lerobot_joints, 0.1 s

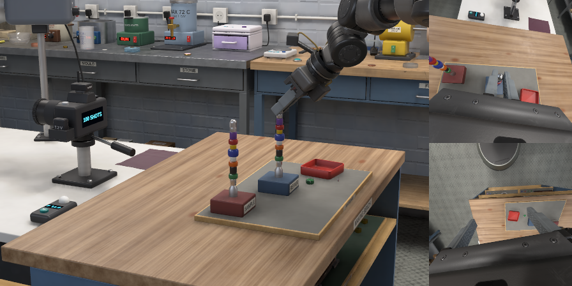R joints 161 1 -141 102 -26 61 -166, 450 -82 387, 0 0 -100, 0 100 0, 110. L joints 106 22 -110 87 -46 -17 -45, 732 117 197, 67 -23 -71, -33 -95 0, 13. Torso joints 754. Camera 485 1609 517, 25 -94 -25, -97 -25 -1
{"right_j1.pos": 160.7, "right_j2.pos": 0.7, "right_j3.pos": -141.1, "right_j4.pos": 102.0, "right_j5.pos": -26.0, "right_j6.pos": 60.5, "right_j7.pos": -165.9, "right_grip.pos": 100, "left_j1.pos": 106.3, "left_j2.pos": 22.2, "left_j3.pos": -109.9, "left_j4.pos": 87.0, "left_j5.pos": -45.8, "left_j6.pos": -16.8, "left_j7.pos": -45.5, "left_grip.pos": 12, "t1.pos": 753.9}

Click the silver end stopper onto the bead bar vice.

{"right_j1.pos": 160.8, "right_j2.pos": 0.7, "right_j3.pos": -141.0, "right_j4.pos": 102.2, "right_j5.pos": -26.0, "right_j6.pos": 60.4, "right_j7.pos": -165.8, "right_grip.pos": 100, "left_j1.pos": 106.5, "left_j2.pos": 22.3, "left_j3.pos": -109.8, "left_j4.pos": 87.1, "left_j5.pos": -46.0, "left_j6.pos": -16.6, "left_j7.pos": -45.4, "left_grip.pos": 23, "t1.pos": 754.2}
